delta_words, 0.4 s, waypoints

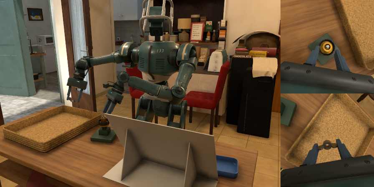R -403 419 1317, -21 88 -42, -90 -34 -26, 51. L -189 452 1181, -46 86 -24, -47 -1 88, 44. Base. Camera 598, -1 28 96, 100 2 0

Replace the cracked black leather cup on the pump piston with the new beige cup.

R right 0 close 10 L left 14 down 26 near 8 tipaway 0 B500500500
